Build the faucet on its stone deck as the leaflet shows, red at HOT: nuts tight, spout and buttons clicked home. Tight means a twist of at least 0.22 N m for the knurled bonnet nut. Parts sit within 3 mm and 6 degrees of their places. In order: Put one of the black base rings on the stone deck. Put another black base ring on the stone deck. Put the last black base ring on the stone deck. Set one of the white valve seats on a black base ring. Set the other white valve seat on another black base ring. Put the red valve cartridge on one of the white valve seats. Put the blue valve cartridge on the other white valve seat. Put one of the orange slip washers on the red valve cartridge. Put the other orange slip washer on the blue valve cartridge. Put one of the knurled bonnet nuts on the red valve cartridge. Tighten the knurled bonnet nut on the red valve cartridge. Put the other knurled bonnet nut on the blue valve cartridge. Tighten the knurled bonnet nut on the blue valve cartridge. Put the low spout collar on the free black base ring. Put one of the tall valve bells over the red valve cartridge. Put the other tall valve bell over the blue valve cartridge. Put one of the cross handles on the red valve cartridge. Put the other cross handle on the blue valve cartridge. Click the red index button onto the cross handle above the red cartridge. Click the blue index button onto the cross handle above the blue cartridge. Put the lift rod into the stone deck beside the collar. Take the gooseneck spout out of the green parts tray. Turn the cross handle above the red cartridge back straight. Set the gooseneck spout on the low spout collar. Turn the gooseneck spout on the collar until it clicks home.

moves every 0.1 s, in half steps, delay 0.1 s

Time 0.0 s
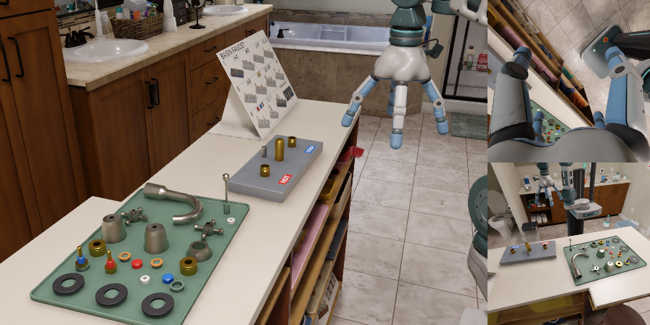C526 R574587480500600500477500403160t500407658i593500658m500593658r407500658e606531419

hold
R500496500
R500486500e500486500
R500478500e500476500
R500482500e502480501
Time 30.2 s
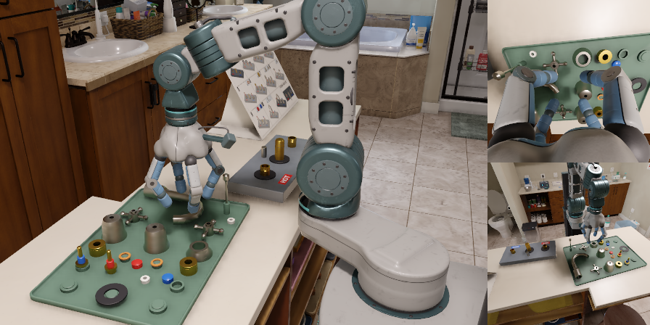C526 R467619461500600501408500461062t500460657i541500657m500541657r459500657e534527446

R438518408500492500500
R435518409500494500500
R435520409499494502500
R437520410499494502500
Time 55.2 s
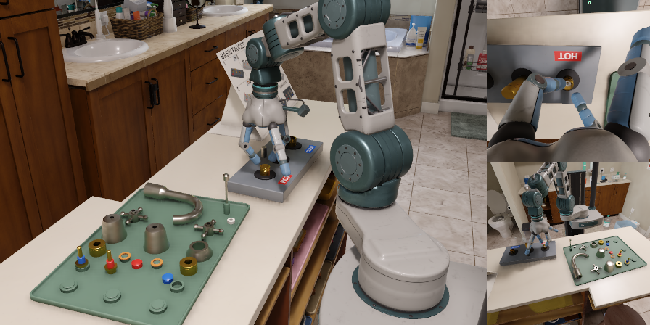C526 R510625525500600500407500463022t500480657i624500638m500520658r377500638e546530470

R469460431500468500500
R463468424500462500500
R463476424498462499500
R462480426498460499500
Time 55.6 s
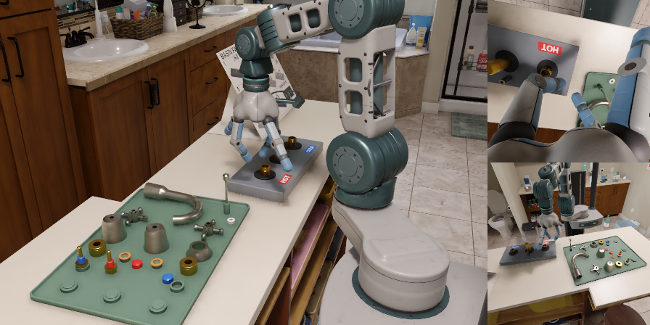C526 R504617511500600501418500442022t500479657i624500638m500520658r376500638e549528461

R464482427498460499500
R465482425498460499500
R463492424497462501500
R461512420497462501500
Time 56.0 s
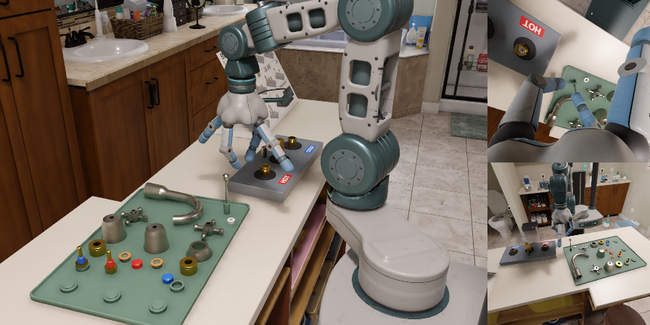C526 R496613494500600501439501421022t500479657i624500638m500520658r376500638e551527453

R467540430498466499500
R479566455500478500500
R491576479499488502500
R497566494
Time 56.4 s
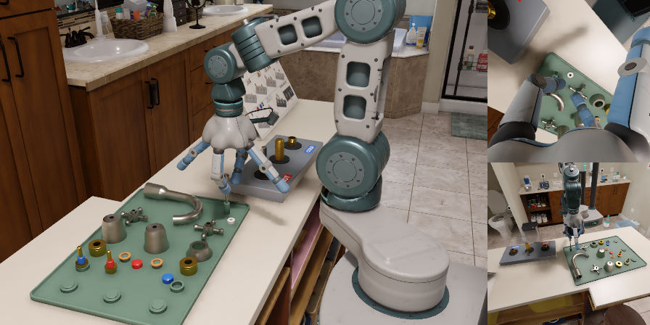C526 R490623482500600500456501410022t500480657i624500638m500520658r376500638e549527452

R500548500
R500528500
R502514501
hold
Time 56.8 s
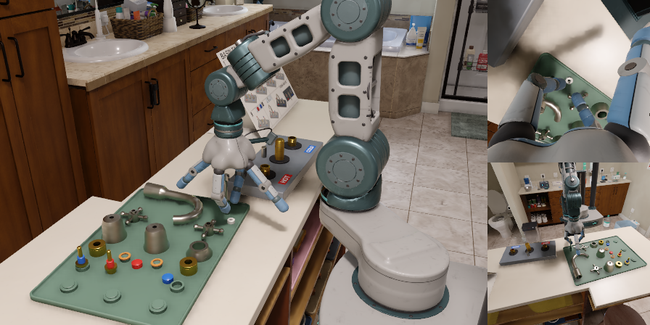C526 R490632481500600500458500409022t500480657i624500638m500520658r376500638e544527454

hold
R500500500
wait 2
R498510499t500502499m500497498
R498520499501500498500t500505498i498500502m500492497r502500502
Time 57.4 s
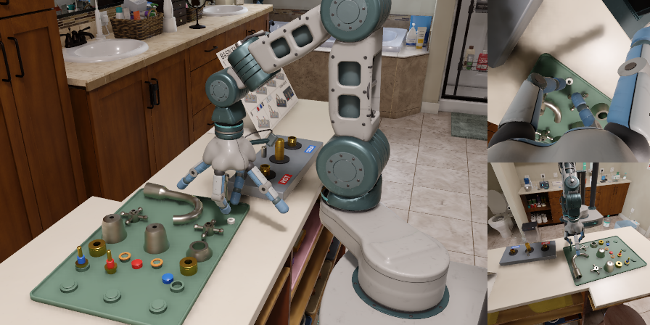C526 R490633481500600500457500410022t500480657i624500638m500520658r376500638e544527454

R500528500t500502499i499500500m500497499r499500500
R500530500t500504498i498500502m500493497r503500503
R501526498t500498502i501500499m500503502r499500499
R501518498
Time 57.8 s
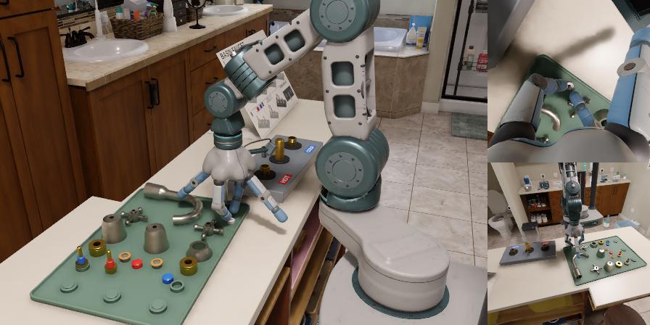C526 R490639481501600500457500410012t500483656i623500639m500514655r377500639e540528456

R500510500
Rt500499500m500503501
hold
hold
Rt500505500m500495500
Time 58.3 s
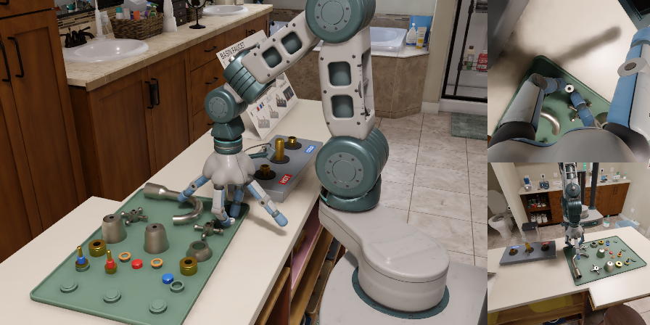C526 R490641481500600500457500410019t500481657i624500638m500519657r376500638e538528457

Rm500495500
Rt500505500m500495500
Rt500505500m500495500
Rt500502499m500497499
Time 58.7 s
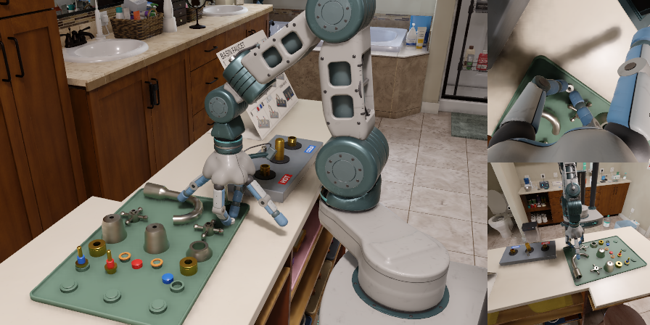C526 R490641481500600500457500410011t500485658i624500638m500515658r376500638e538528457

Rt500505497i499500501m500492495r503500503
Ri496500503r505500504
Rt500505498i495500504m500492496r506500505
Rt500504499i495500504m500494498r507500505
Rt500504499i493500505m500494498r506500505
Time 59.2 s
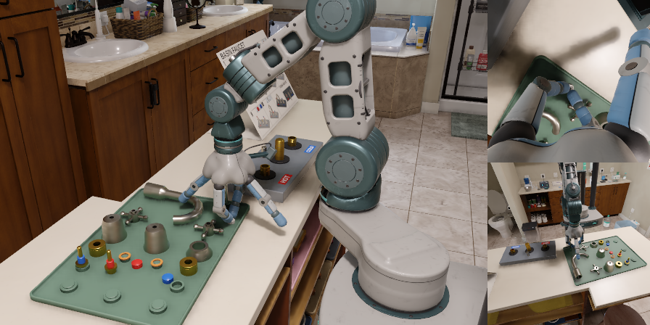C526 R490641481500600500457500410000t500490655i621500641m500509654r380500642e538528457

Ri493500505m500493497r506500505
R500500500t500504498i493500505m500492496r506500504
R500486500t500505497i493500505m500491495r507500505
R500464500i493500504m500490495r507500505
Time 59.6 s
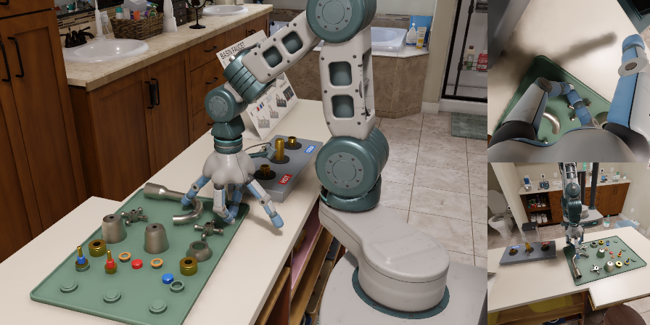C526 R490640481500600500457500410000t500491656i613500646m500508655r387500647e538528456

R500436500t500506496i493500505m500489494r507500504e542496488
R503414504i493500504r507500504
R510402519500508500500i494500504
R517404536498516499500i493500504m500490494r506500503
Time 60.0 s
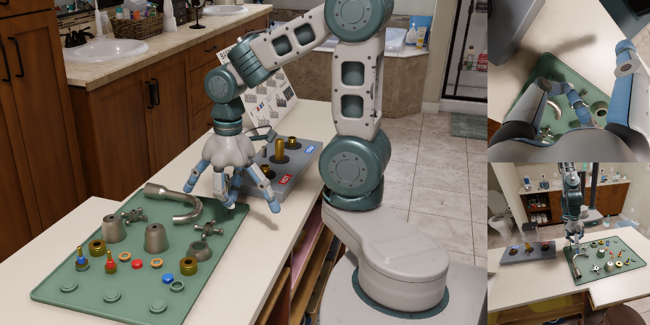C526 R490628482500600501457501410000t500491655i606500651m500508655r395500652e547527454

R528426562498522499500
R540452587498528499500
R547476600498530499500i497500501r503500501
R549490603501532498500
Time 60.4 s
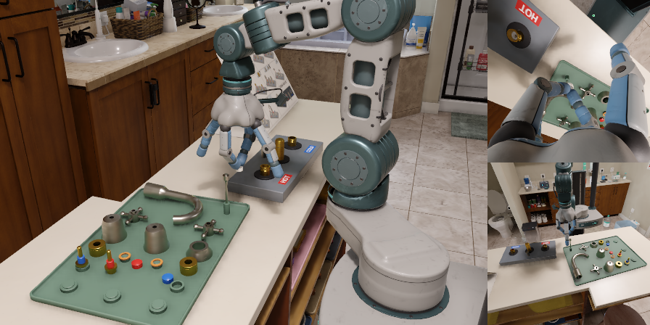C526 R496612494500600500444500417000t500491655i600500655m500508655r401500655e552527453

R549498603501534498500
R549498603502536501500
R549498603502538501500
R549498603503538499500
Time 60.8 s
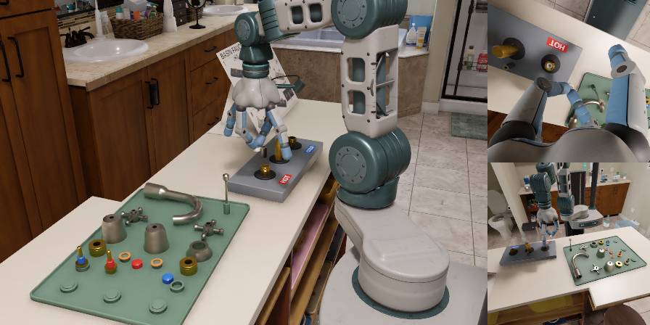C526 R506610516500600499425500433000t500491655i597500656m500508655r403500656e550528462

R548500602501538498500
R548500602500538500500
R549498603502536501500
R549498603503534499500
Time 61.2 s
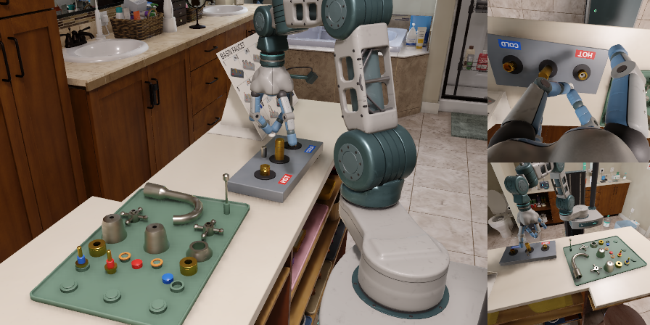C526 R517610538500600498410500457000t500491655i597500656m500508655r403500656e548531476

R548504602503532499500
R546512601503530499500
R543526590503526499500
R535542575503522499500
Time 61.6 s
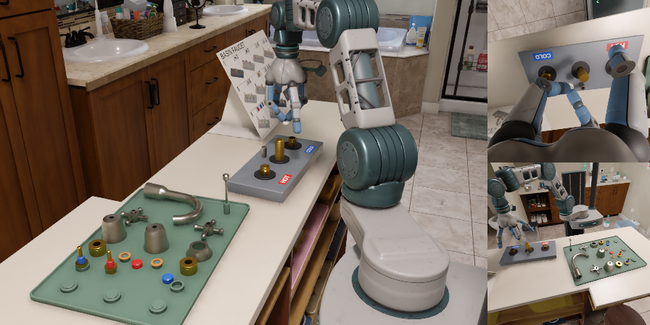C526 R527611560500600499402500480000t500491655i597500656m500508655r403500656e548540492

R521552550502516501500
R508552527502508501500
R502538510
R499524502
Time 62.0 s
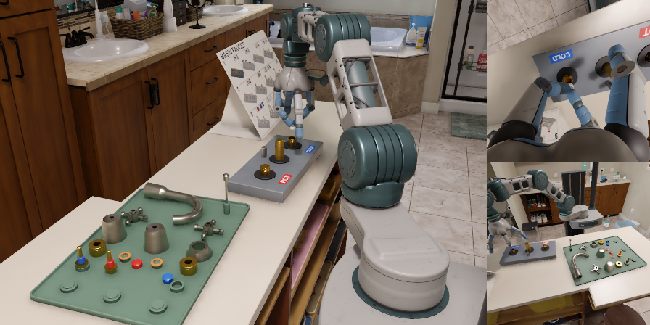C526 R532621572500600499400500492000t500491655i597500656m500508655r403500656e548549503

hold
hold
hold
R500500500
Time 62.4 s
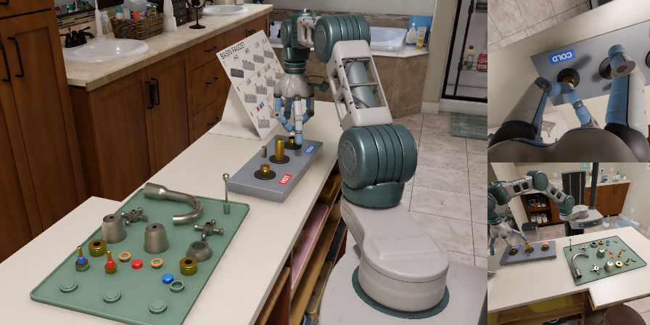C526 R532624572500600499400500491000t500491655i597500656m500508655r403500656e548549503

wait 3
R500502500
R500508500
R499512502
R499512502
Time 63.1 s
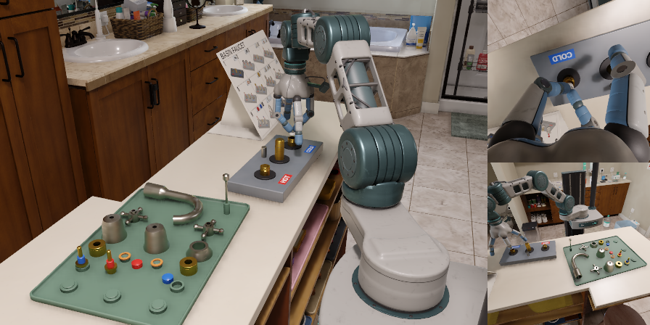C526 R532625572500600500400500491000t500491655i597500656m500508655r403500656e548549503

R499510502
R500510500
R500510500
hold
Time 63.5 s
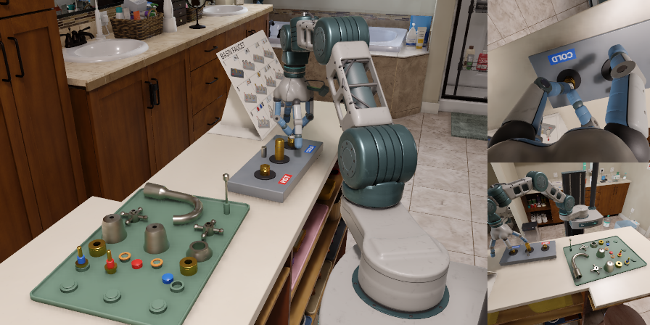C526 R532627573500600500400500491000t500491655i597500656m500508655r403500656e548550504

hold
hold
Rt500505497i502500499m500491494r498500499
Rt500498500i511500494m500500498r489500495
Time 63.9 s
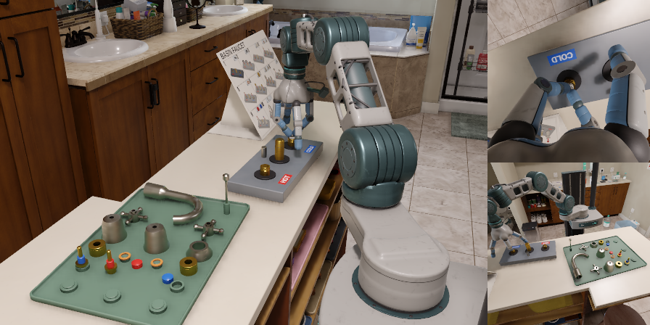C526 R532628573500600500400500491000t500491655i597500656m500508655r403500656e548550504

Rt500490501i520500488m500510501r483500490
Rt500487502i520500488m500515503r480500487
Ri515500490r485500489
Ri511500491m500508502r489500491
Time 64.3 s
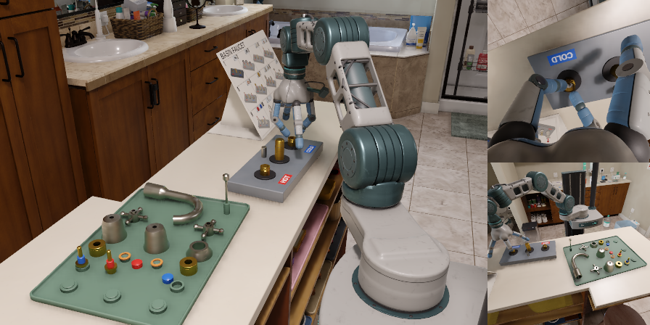C526 R532628573500600500400500491018t500480657i616500645m500517656r386500646e548550504

Rr493500494
hold
R501492498
R499476497
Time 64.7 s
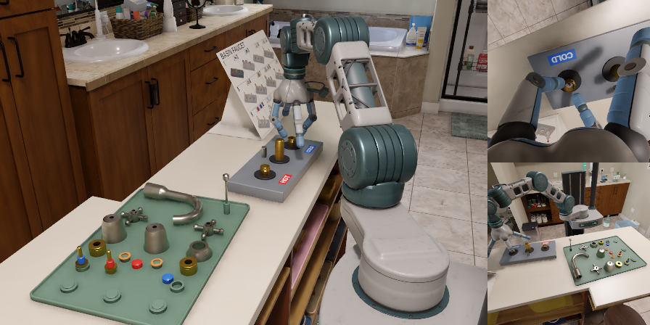C526 R532628573500600500400500491026t500477657i624500638m500522658r377500639e548550504

R490458485
R474444468500498500500
R458446444500494500500
R443460424500492500500
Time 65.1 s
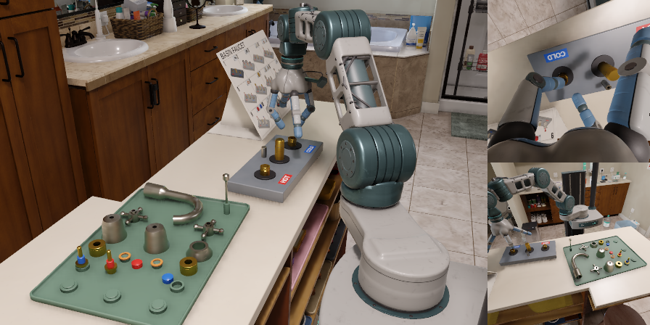C526 R529618568500600500400500490026t500477657i624500638m500522658r377500638e547546500

R435480413500492500500e487456434
R432494410498492499500e488462437
R433500408498492499500e484468440
R432504407498490499500
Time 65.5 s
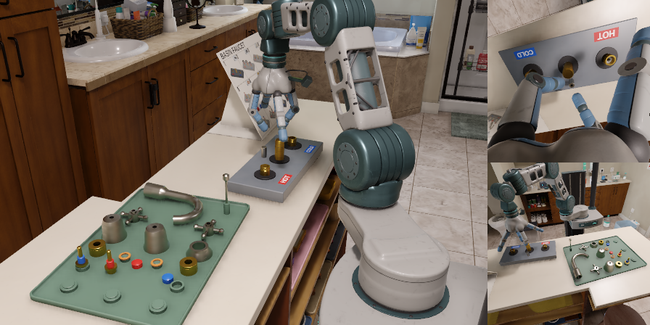C526 R515615549500600501401500485026t500477657i624500638m500522658r377500638e544537486

R430504406498490499500
R431504409497490501500
R432504410497490501500
R432504410498490499500
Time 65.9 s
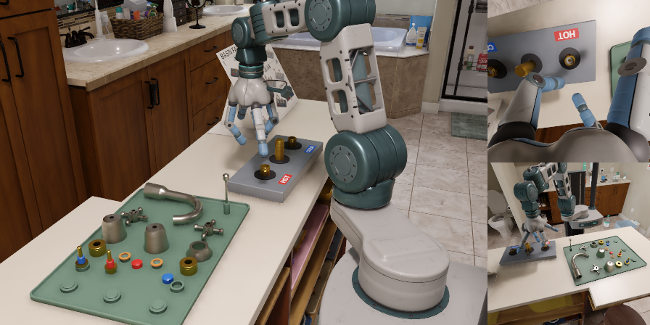C526 R501616529500600500403500477026t500477657i624500638m500522658r377500638e541531473

R432504410500488500500
R432504407499488502500
R432504407499488502500
R432504410498488499500
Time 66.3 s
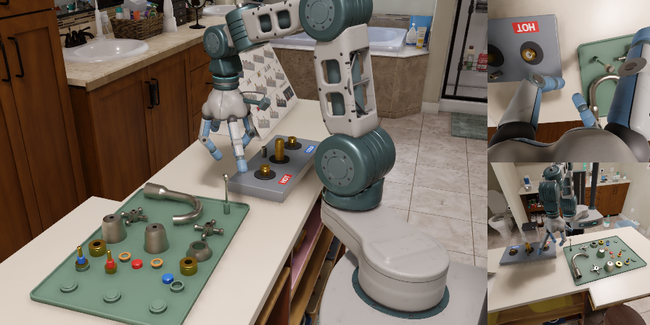C526 R486616510500600501405500470026t500477657i624500638m500522658r377500638e537529464

R432504410498490499500
R431504409498490499500
R433504408499488502500
R432504410499488502500
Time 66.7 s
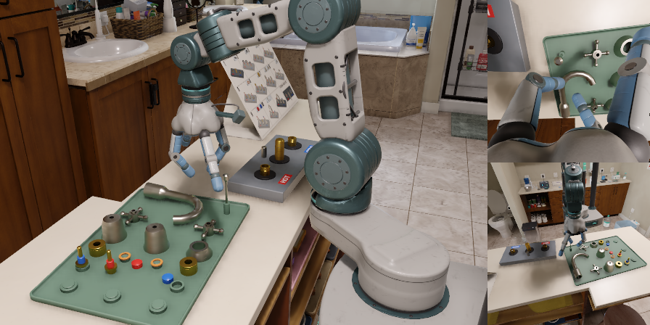C526 R472617490501600500407501462026t500477657i624500638m500522658r377500638e532528456

R432504410500490500500
R431504409500490500500
R431504409500490500500
R432504410499490502500
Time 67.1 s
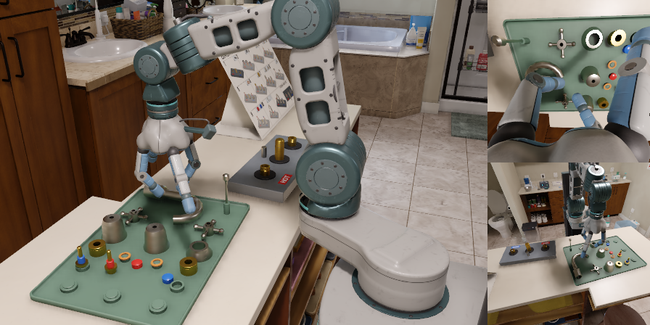C526 R457618470500600501411501455026t500477657i624500638m500522658r377500638e523529450

R432506410497490501500e450510478
R432506410498492499500
R435510413500492500500
R441514419499492502500
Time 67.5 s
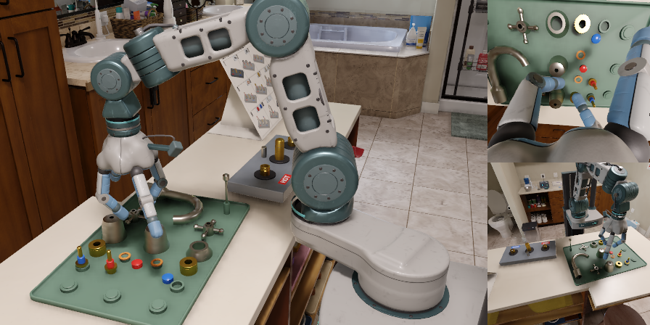C526 R443619451501600500414501449026t500477657i624500638m500522658r377500638e512531444

R454522437499494502500
R470528459
R481528476499498502500
R492520489
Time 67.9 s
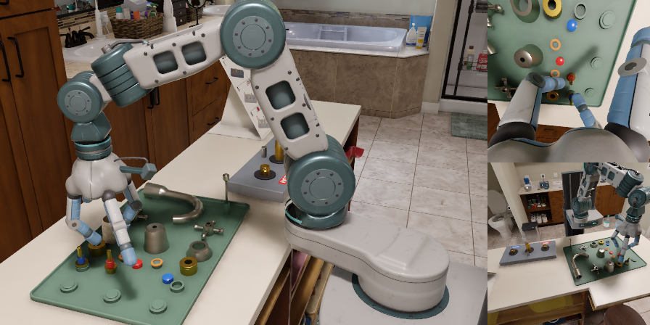C526 R434625438501600500416501446026t500477657i624500638m500522658r377500638e502533438

R498512499
hold
hold
hold
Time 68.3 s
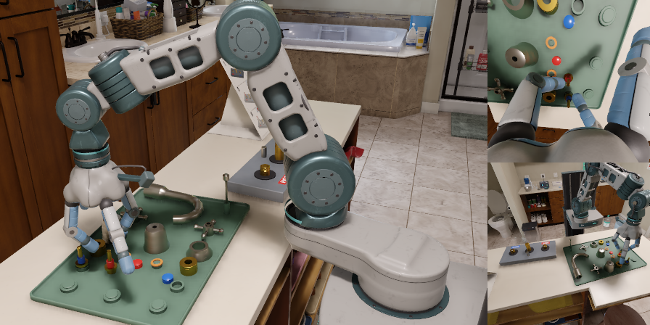C526 R434627438500600500416500446026t500477657i624500638m500522658r377500638e500534438

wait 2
R502514501
R504528502
R502540501
R500544500502500501500
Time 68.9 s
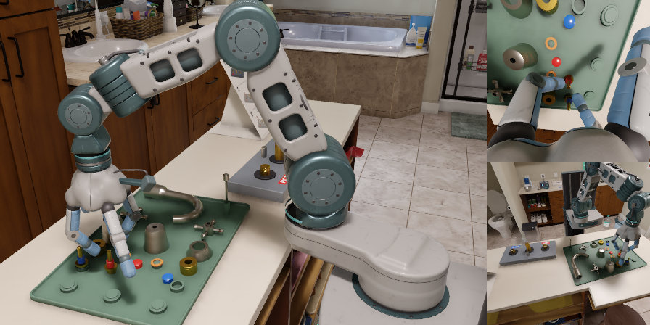C526 R434630438500600500416500446026t500477657i624500638m500522658r377500638e500535438

R501538498
R501526498
R502514501
hold
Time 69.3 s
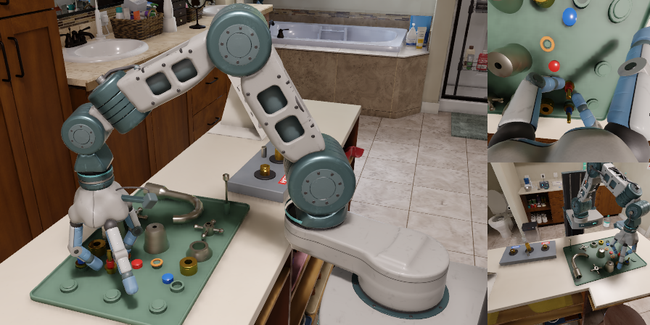C526 R434638438500600501416500446026t500477657i624500638m500522658r377500638e497536438

hold
hold
Rt500511500m500490500
Rt500502499i499500500m500495498r500500501
Rt500503500i500500499m500496500r499500500
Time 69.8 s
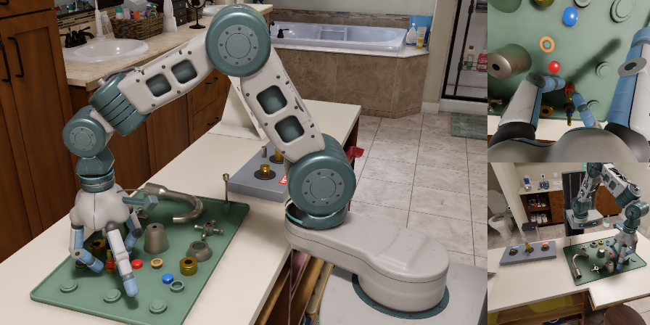C526 R434638438500600501416500446023t500479657i624500638m500521658r377500638e496536438

Rt500503500i500500499m500497500
Rt500505499i499500501m500495498r501500501
Rt500504500i501500500m500496500r500500499
Rt500501499m500497499r501500500
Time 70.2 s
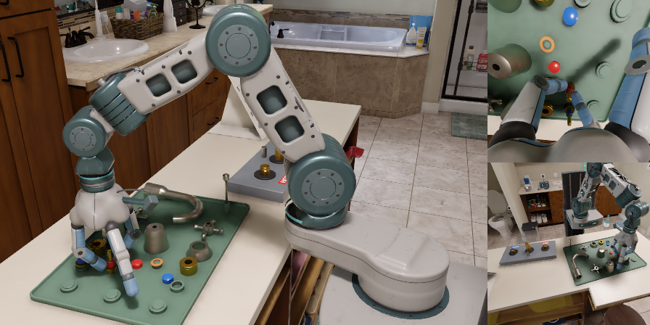C526 R434638438500600501416500446012t500485657i623500638m500516657r376500638e496536438

Rt500504498i498500502m500493497r502500502
Rt500507496i493500506m500489494r505500504
Rm500488494r507500505
Rt500507497i493500505r507500505
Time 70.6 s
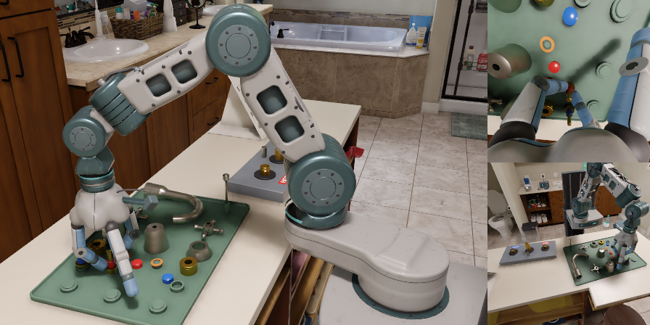C526 R434638438500600501416500446010t500485657i622500640m500514657r378500640e496536438

Ri493500505r507500505
Ri493500505r506500504
Ri493500505r506500504
Ri493500505r506500504
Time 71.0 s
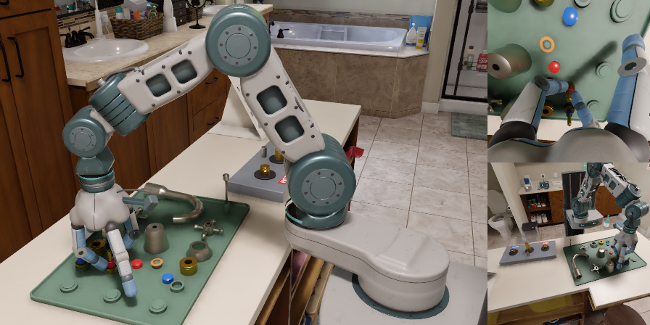C526 R434638438500600501416500446009t500486657i614500646m500514657r386500646e496536438

R500490500i493500505r505500503
R502474501i493500504r505500503
R511454513i493500504r505500503
R527440530500502500500
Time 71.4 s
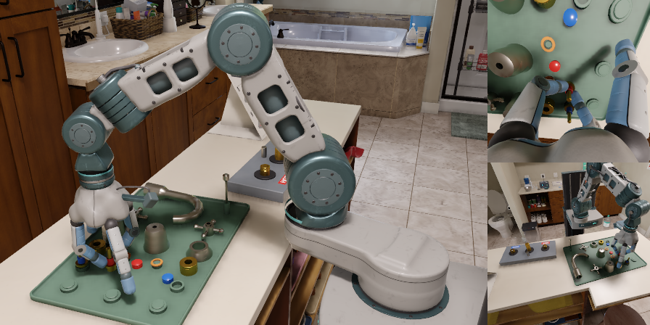C526 R434636438500600501416500446009t500486657i606500652m500514657r392500650e498536438

R545440551i495500503r503500502
R561448569498504499500i496500502r504500502
R570460578498506499500
R572468581501506498500i499500500r504500502
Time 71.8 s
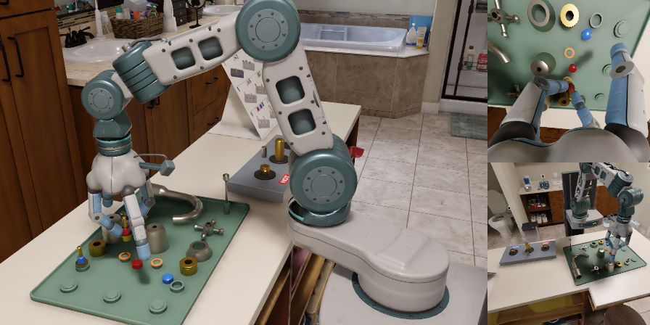C526 R443624448499600500415500447009t500486657i600500655m500514657r396500652e510531442

R574472582501506498500i499500500
R573474584501506498500
R573474584501506498500r502500502
R574474582500506500500
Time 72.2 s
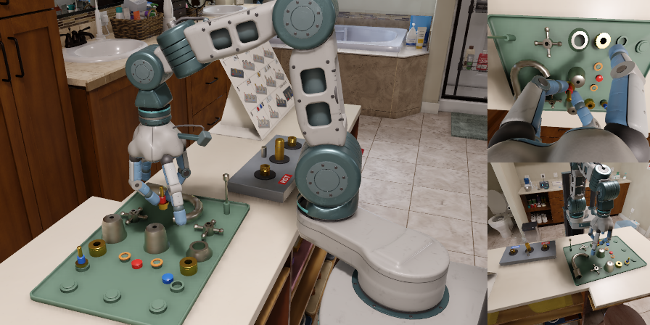C526 R459618466499600500413500451009t500486657i598500656m500514657r400500654e525528448

R574474582500506500500r503500502
R573474584499506497500
R573474584499508497500e544498523
R572474581501508498500
